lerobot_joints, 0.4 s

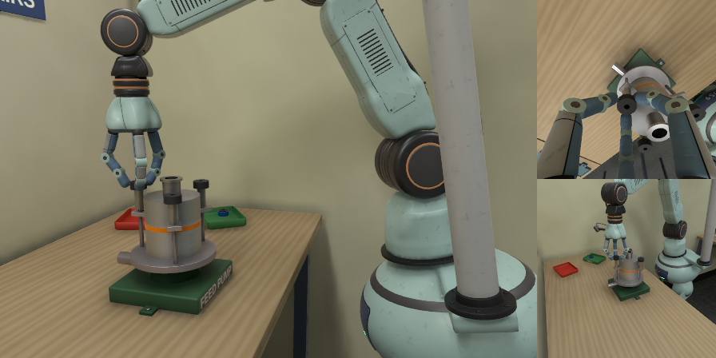R joints -19 12 93 -4 65 -170, 445 150 200, 0 -1 -100, -98 -19 0, 30, tips 0 -22 146, 20 11 146, -21 11 146. Torso joints 165. Base. Camera 26 799 356, 25 -95 -20, -97 -26 0
{"j1.pos": -19.3, "j2.pos": 11.7, "j3.pos": 92.7, "j4.pos": -4.4, "j5.pos": 65.3, "j6.pos": -170.0, "grip.pos": 21, "thumb_x.pos": 0.0, "thumb_y.pos": -22.4, "thumb_z.pos": 145.8, "index_x.pos": 20.2, "index_y.pos": 11.5, "index_z.pos": 146.0, "middle_x.pos": -20.6, "middle_y.pos": 11.2, "middle_z.pos": 146.0, "t1.pos": 165.0, "forward.pos": 0.0, "left.pos": 0.0, "turn_left.pos": 0.0}

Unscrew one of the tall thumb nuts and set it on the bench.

{"j1.pos": -19.4, "j2.pos": 11.7, "j3.pos": 92.4, "j4.pos": -4.2, "j5.pos": 65.7, "j6.pos": -128.2, "grip.pos": 26, "thumb_x.pos": 0.0, "thumb_y.pos": -26.0, "thumb_z.pos": 146.4, "index_x.pos": 23.0, "index_y.pos": 13.2, "index_z.pos": 146.4, "middle_x.pos": -23.3, "middle_y.pos": 13.0, "middle_z.pos": 146.2, "t1.pos": 164.9, "forward.pos": -0.2, "left.pos": 0.2, "turn_left.pos": 0.0}
